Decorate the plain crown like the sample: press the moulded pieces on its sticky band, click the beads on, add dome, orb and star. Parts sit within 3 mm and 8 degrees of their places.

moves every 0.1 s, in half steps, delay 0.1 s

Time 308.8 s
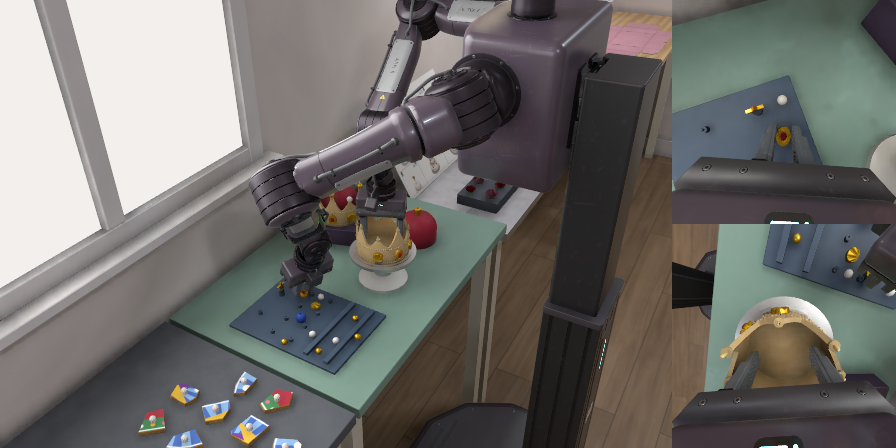C532 R518711566501600500402501521070e545592614 L470732552483592536584494554021e476619468

L532470502511466452500
L538476503508460442500
L540476504507456436500
L543476506502456435500
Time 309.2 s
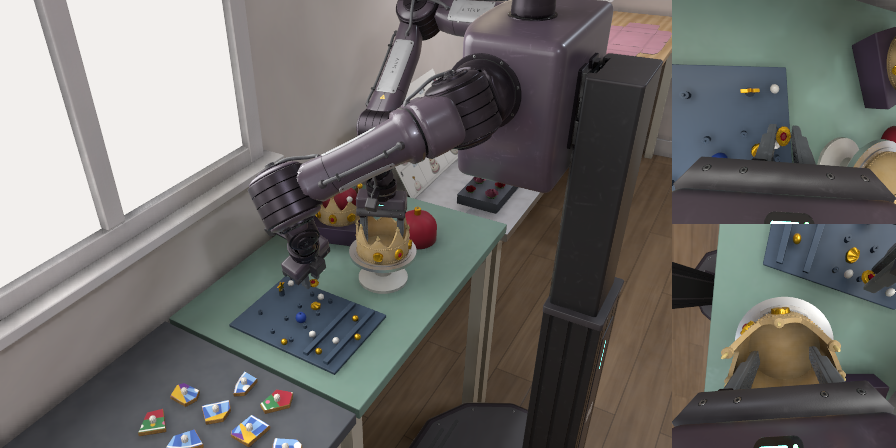C532 R518711566501600501402501521070e545592614 L477726553510590541555460574021e477619463

L540478504498458435500e503508503
L540480504496460433500e501510512
L540478504491462432500e503516514
L540478502485464432500
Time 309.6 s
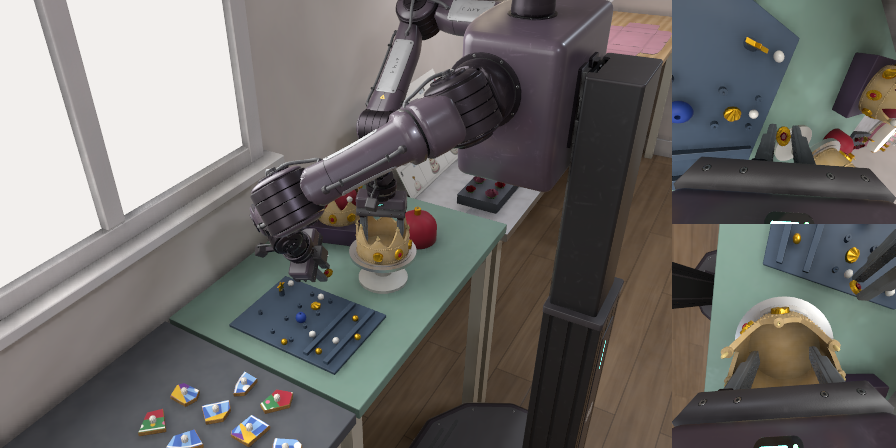C532 R518711566501600501402501521070e545592614 L486721554544577547498449586021e478621464

L538476505482466430500
L541476506479470431500
L543476506477472432500
L543476506476476436500
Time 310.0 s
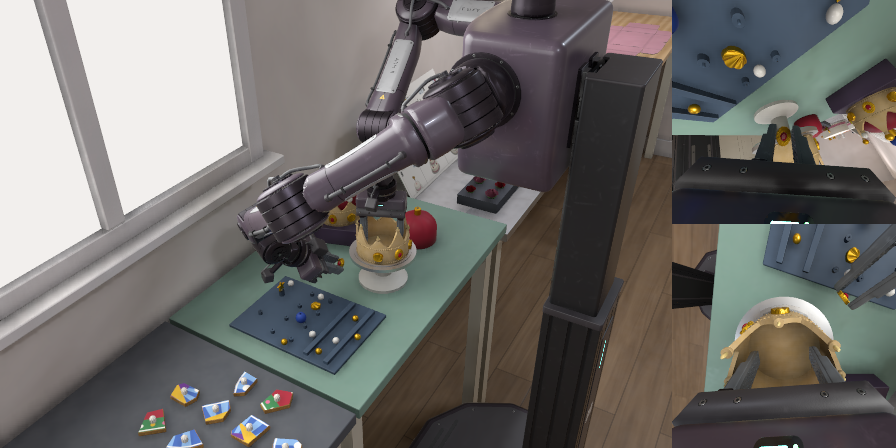C532 R518711566501600501402501521070e545592614 L494717555566557549460472587021e479627469

L541478506475482442500
L538484511481490459500
L532490513490496478500
L520494507498498490500
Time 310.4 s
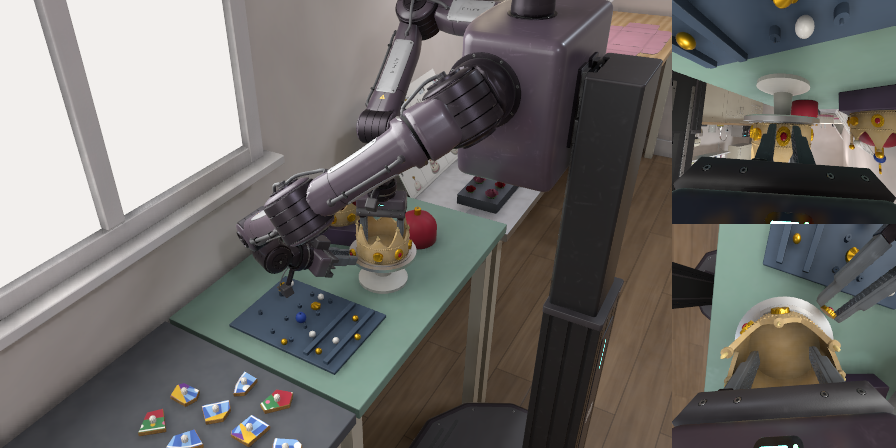C532 R518711566501600500402501521070e545592614 L501713557577541548447499585021e481632474

hold
hold
L502500501
hold
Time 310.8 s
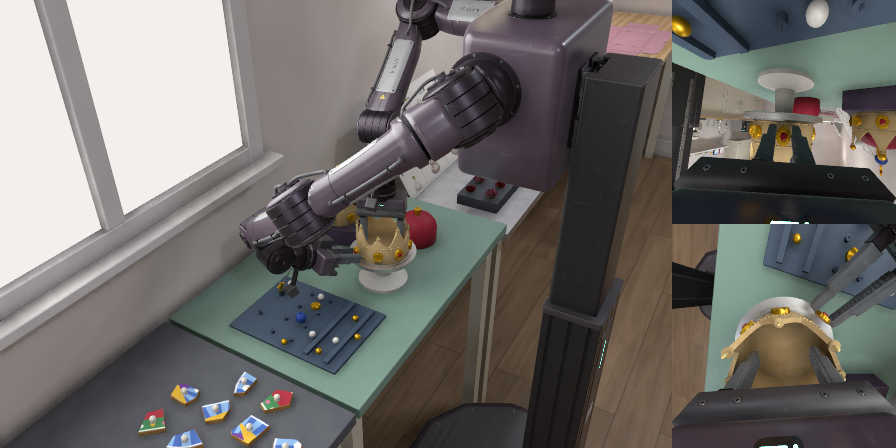C532 R518711566501600501402501521070e545592614 L502713557578540549447500585021e481632474

L510498506
L514498507499500502500
L514500507
L511498503
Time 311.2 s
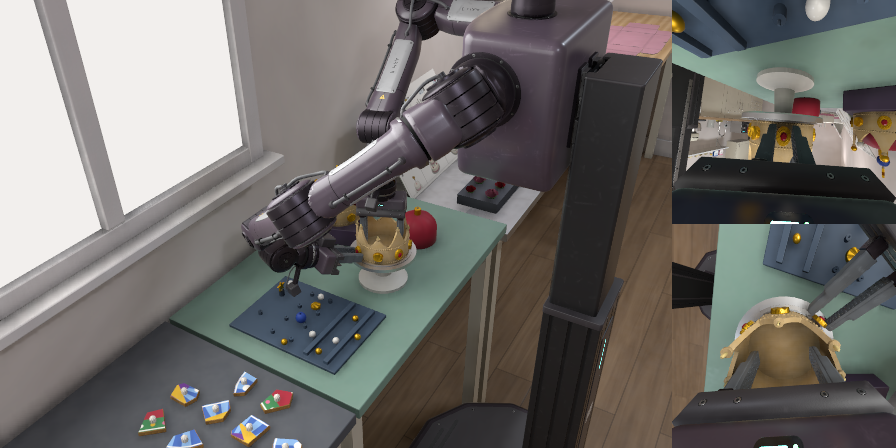C532 R518711566501600501402501521070e545592614 L504713558577541549447500585021e482632474

L509498502
L509498502
hold
hold
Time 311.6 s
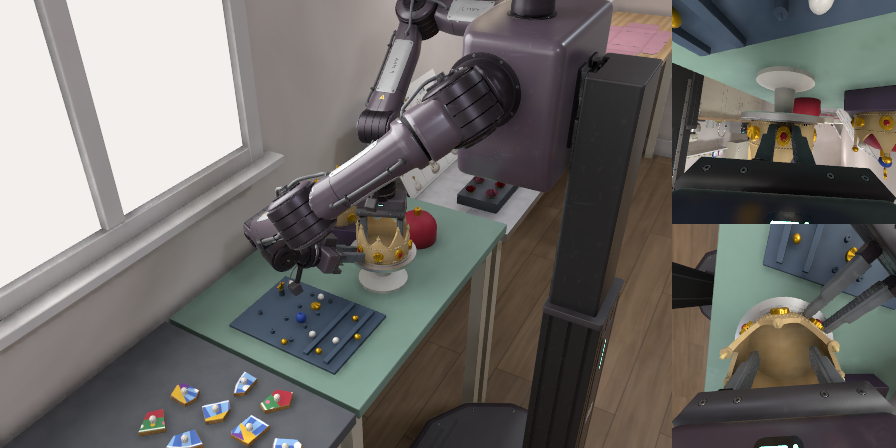C532 R518711566501600501402501521070e545592614 L504713558577541549447500585021e482633473

hold
L506498500500500500507
hold
hold
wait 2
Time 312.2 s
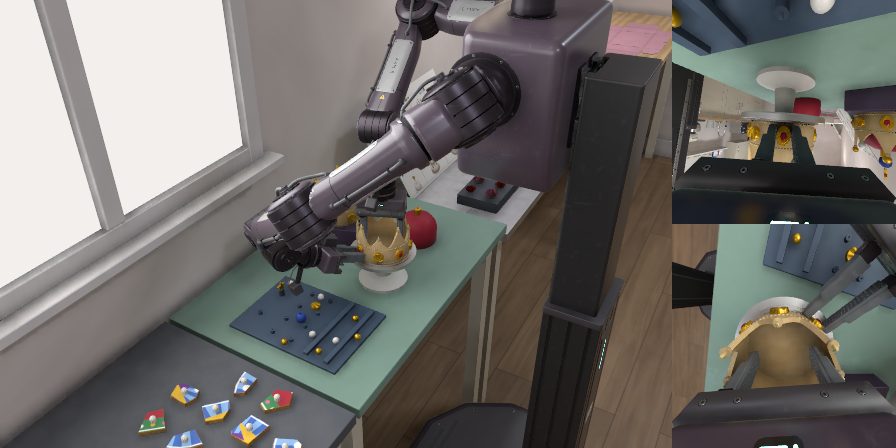C532 R518711566501600501402501521070e545592614 L504713558577541549447500585028e482633473

hold
hold
hold
L487502491492496500500
R502498501500502500500 L472506480478490501503
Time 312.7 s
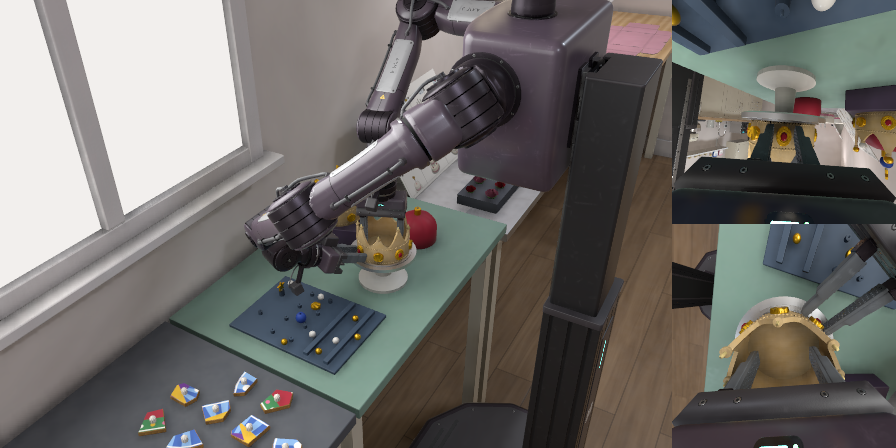C532 R518711566501600500402501521070e545592614 L503714558577542549446502584028e482632473

L467512475455480503503
R504500501498500500512 L469516475437470505503
R504500501 L471520476430460507500
L473522476430454509500
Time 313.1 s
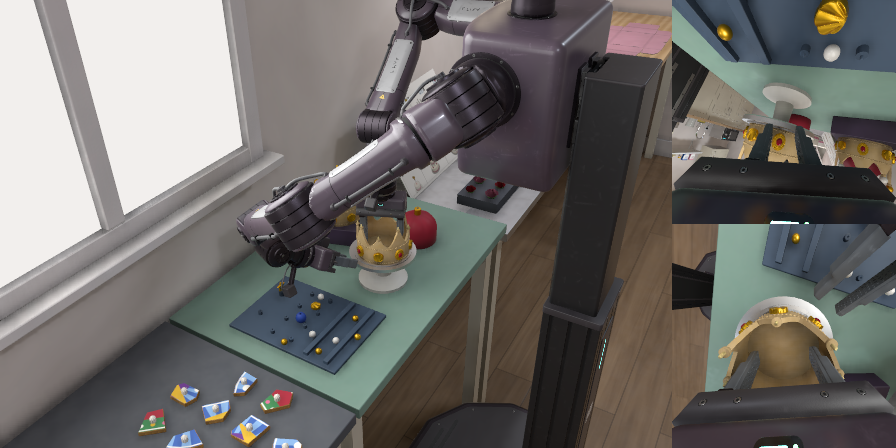C532 R518712567501600500402501522070e545592615 L496717552565564541429532563031e481630468

L471522476433448511500e497490486
L471520476436442514500e496490493
L472520478440438517500
R502498500 L471520476445436520500
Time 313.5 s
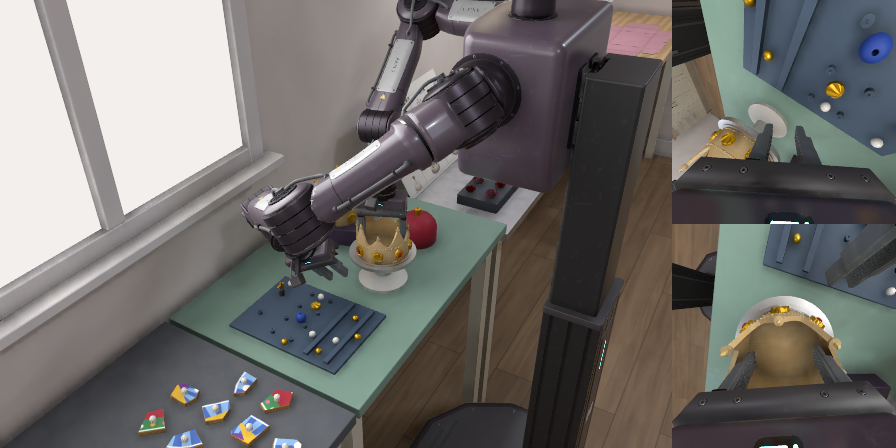C532 R518712567501600500402501522080e545592615 L490722547545584529411542515031e481629465

L471520474450434523500
L471518476455432526500
L471522474462432528500
L471524476469434531500
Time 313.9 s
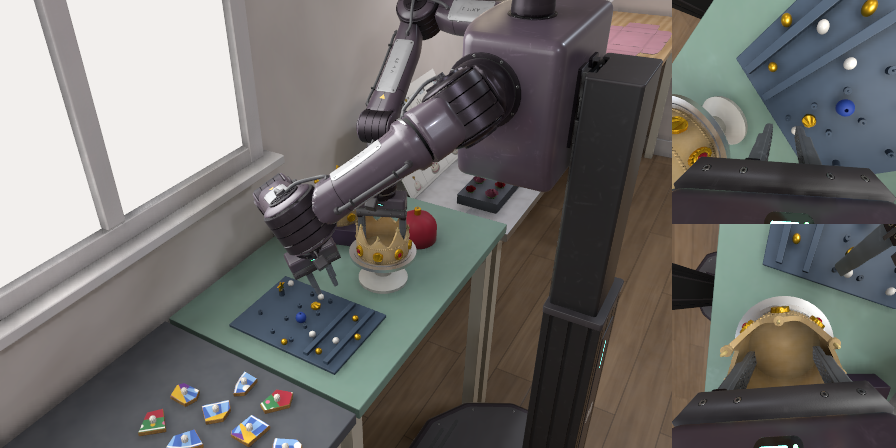C532 R518712567501600500402501522080e545592615 L483726542518598512413521456031e482631467

L481524480479450524500
L489524488487470516500
L494516493494486508500
hold
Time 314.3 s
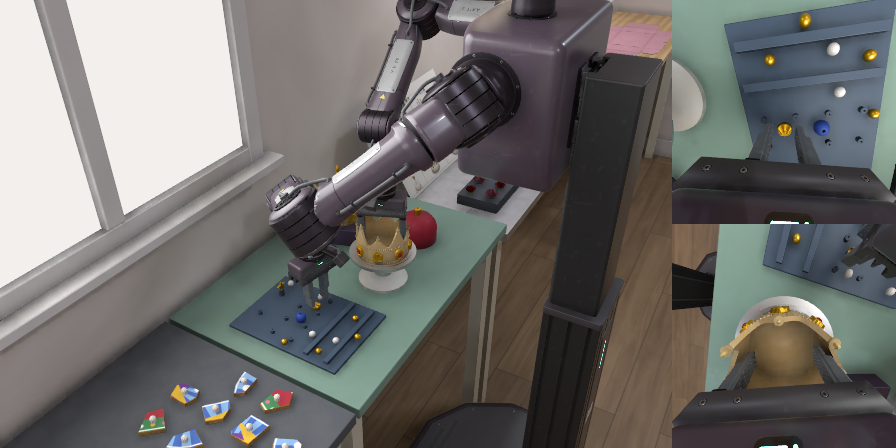C532 R518712567501600500402501522080e545592615 L478732538501600500430501429031e483634470

hold
hold
L504508501500500502500
L504518501
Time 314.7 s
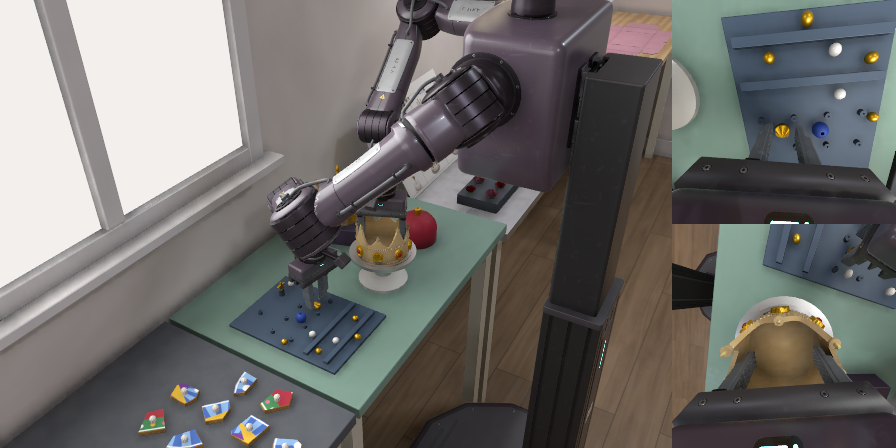C532 R518712567501600500402501522080e545592615 L478733538500600500430500428031e483634470

L502518501
L500512502
hold
L504500501500498500500
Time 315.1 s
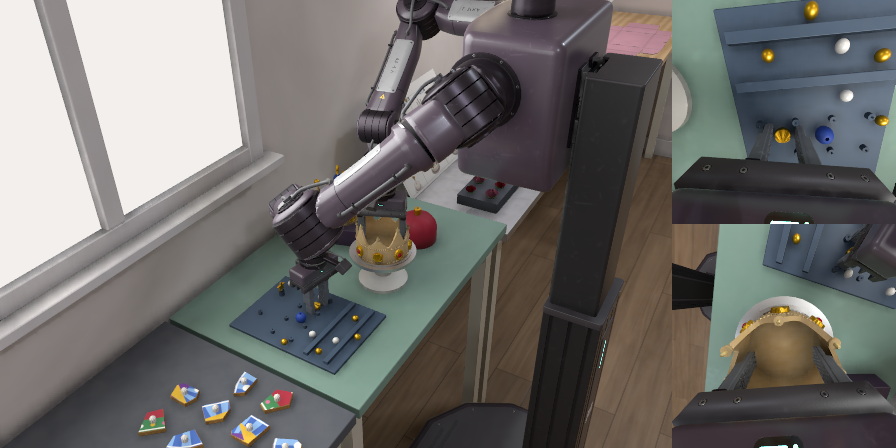C532 R518712567501600500402501522080e545592615 L478736538500600500430500428031e484635470

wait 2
L502498500500500500497
L502498500500500500496
Le494494508
hold
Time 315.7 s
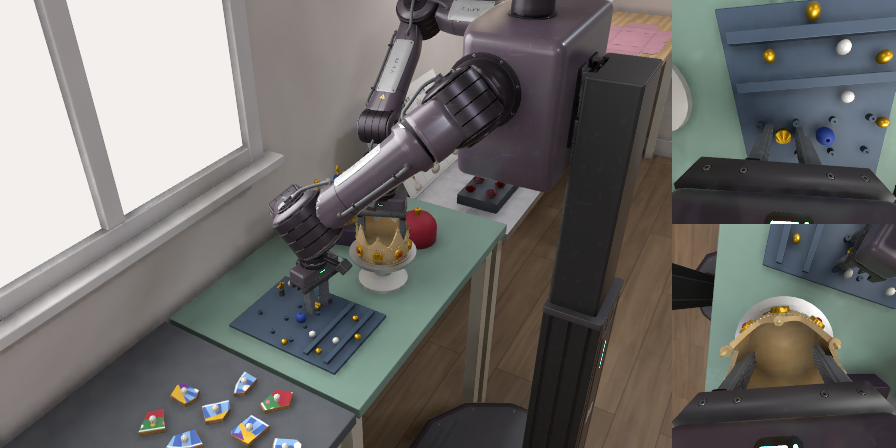C532 R518712567501600500402501522080e545592615 L479736538500600500431500427031e484635471

hold
L502498500500500500497
hold
L504498499500500500497
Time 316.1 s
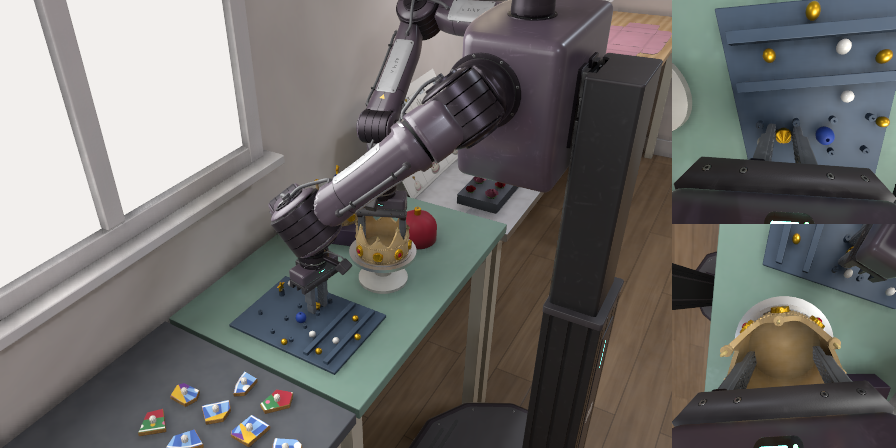C532 R518712567501600500402501522080e545592615 L478736538500600500431500427024e483635471

L504498501
hold
hold
L502498500
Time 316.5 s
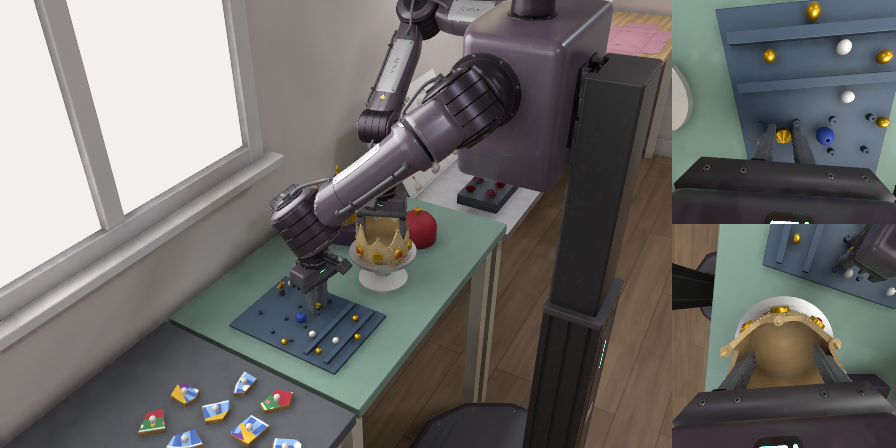C532 R518712567501600500402501522080e545592615 L478736538500600500431500427023e483635471

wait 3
R502498501500484500500e504516509 L507480502505494495500
R502498501500464500500 L512464505511484487500
R504498501500454502500e498500499 L521462511520468472500
R502498500500448502500e500500500 L534466518528454456500
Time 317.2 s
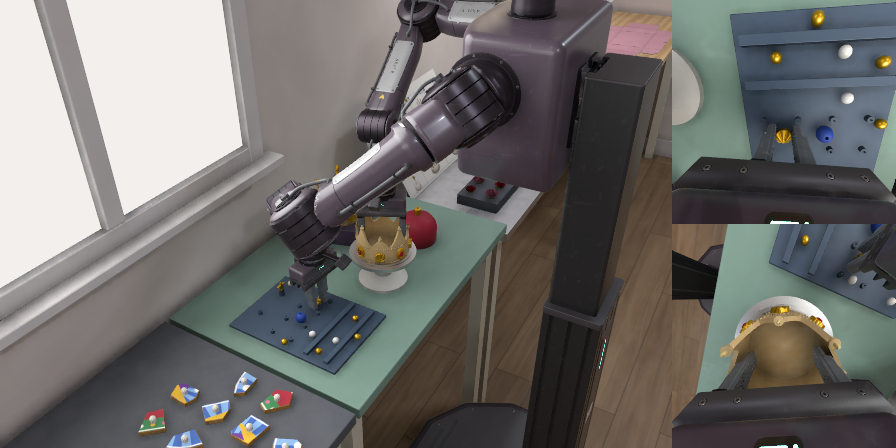C532 R518712567501600500400501504080e545593616 L480731539507600507438510422023e484633465

R502498500500442500500e500504500 L538466521529446445500
R502498501500440500500 L538468521528446439500
R502498501500442500500 L536468522523448434500
R502498501500446500500 L538470519519452429500
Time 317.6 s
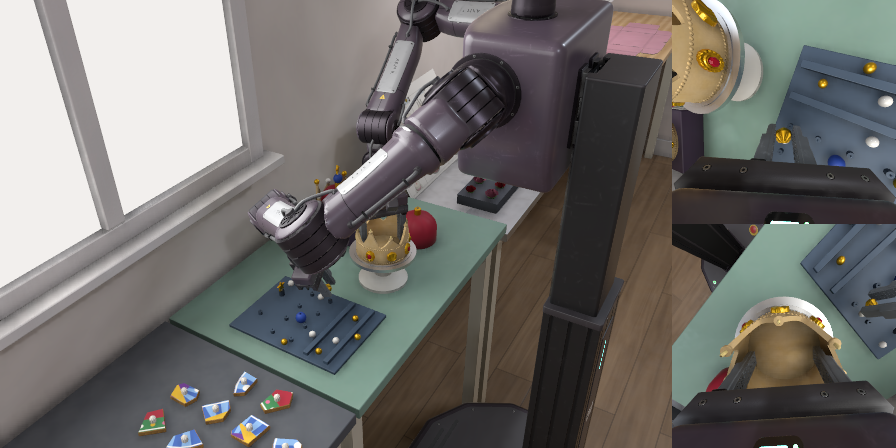C532 R518712567500600500408500461080e545592614 L488725544539585536485544412023e488635456

R504498499500452500500 L538468519514458424500
R504496501500460500490 L536466520511462421500
R502496501500476500500 L536466520507468420500
R502498501 L537466517504476417500
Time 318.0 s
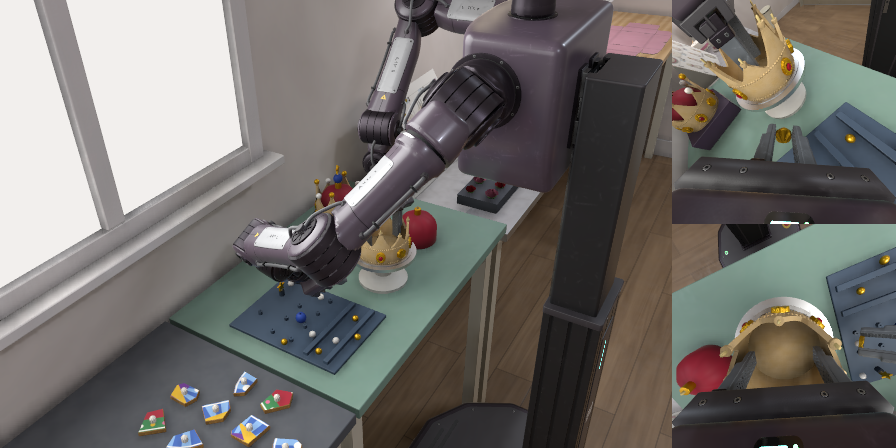C532 R518712567500600500427501432080e544589612 L496717548566544561545542421023e492642460

L540464521504482417500e489516579
L536466522502488425500e482502585
L530474519501494448500e491506570
L525484518500498469500e500508549
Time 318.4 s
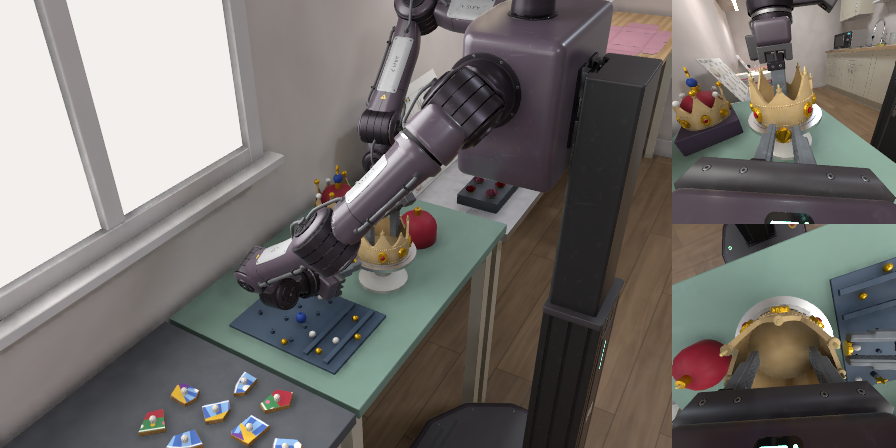C532 R518711567500600500427501432070e544589612 L502711552573508568567513427023e490644475

L519492510500500485500
L509494504
hold
hold
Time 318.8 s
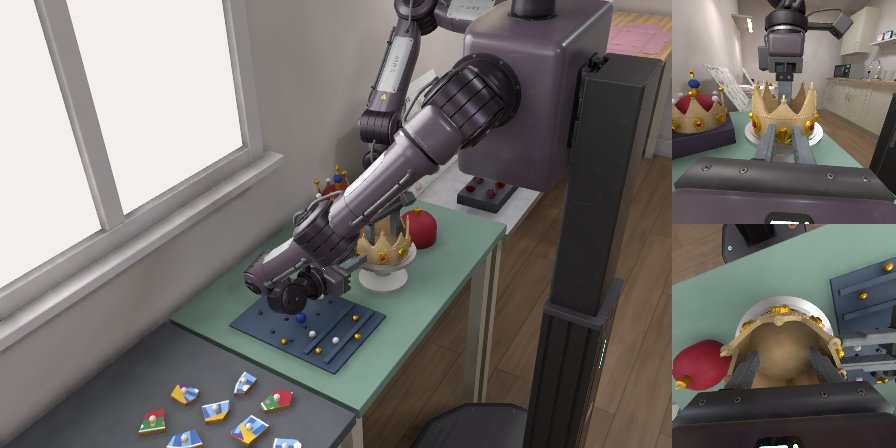C532 R518711567500600500427501432070e544589612 L505710554573500569568507427023e491645478

hold
hold
L506498500
L506498500
hold
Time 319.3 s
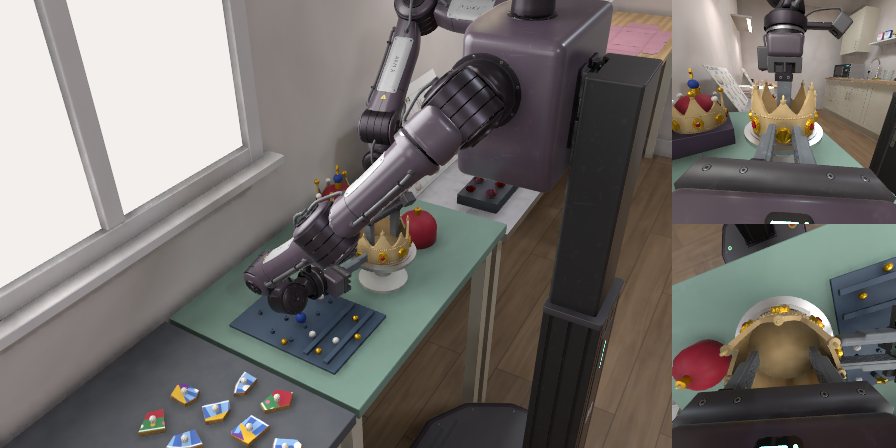C532 R518711567500600500427501432070e544589612 L505710554573500569568507427023e491645478

hold
L503496505
L504496509500502500500
L508496508
L510498508
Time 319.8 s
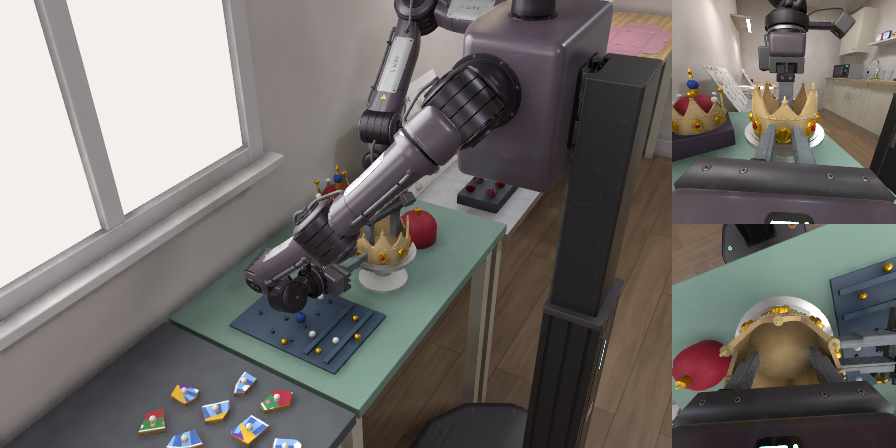C532 R518711567500600500427501432070e544589612 L505710556573500568568507427023e491645479

L512498505
L512496505
L509498504
L509498504
